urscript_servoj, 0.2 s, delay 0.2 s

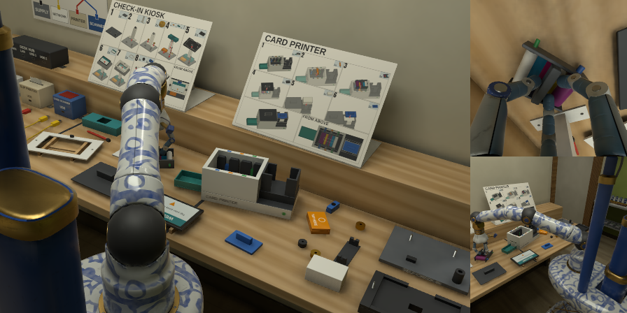R joints -38 63 -8 42 7 74 -95, 585 363 42, 1 -1 -100, -60 80 -1, 26, tips 0 -21 147, 19 11 146, -18 10 147. Torso joints 466. Base. Camera -497 -477 817, 77 40 -50, 49 -87 7
servoj([-0.6609, 1.1068, -0.1478, 0.7403, 0.1285, 1.2991, -1.6564])
rq_move(208)
set_thumb([0.000, -0.021, 0.147])
set_index([0.019, 0.011, 0.146])
set_middle([-0.018, 0.010, 0.147])
set_torso([0.466])
set_base([0.000, 0.000, 0.0000])

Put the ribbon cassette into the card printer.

servoj([-0.6608, 1.1106, -0.1467, 0.7449, 0.1282, 1.2886, -1.6565])
rq_move(224)
set_thumb([0.000, -0.019, 0.146])
set_index([0.013, 0.007, 0.146])
set_middle([-0.015, 0.008, 0.146])
set_base([0.000, 0.000, 0.0001])
